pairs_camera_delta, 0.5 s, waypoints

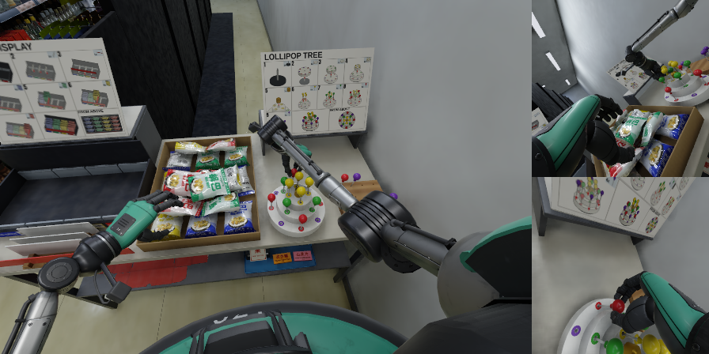R 95 -20 750, 6 80 60, 73 -45 52, 19, tips 15 30 124, 24 64 125, 6 65 125, -10 43 56, -22 41 51. L -238 103 547, 26 14 96, -40 92 -2, 64, tips 15 -7 124, 21 -86 125, 4 -86 125, -12 -87 121, -27 -89 109. Base. Camera 676, 0 -63 -77

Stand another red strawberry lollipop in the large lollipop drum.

R: position x=+0 y=+6 z=+7 rotation rx=+0.1 ry=+0.0 rz=+0.0 grip=-15 thumb thumb_x=+1 thumb_y=+8 thumb_z=-2 index index_x=-1 index_y=-4 index_z=-1 middle middle_x=+0 middle_y=-5 middle_z=-2 ring ring_x=+0 ring_y=+0 ring_z=+0 little little_x=+1 little_y=-1 little_z=+1 | L: position x=+0 y=+0 z=+0 grip=-1 thumb thumb_x=+1 thumb_y=+0 thumb_z=+0 index index_x=+0 index_y=-1 index_z=+0 middle middle_x=-1 middle_y=+0 middle_z=+0 ring ring_x=+0 ring_y=+0 ring_z=+0 | base forward=+0 left=+0 turn_left=+0.0
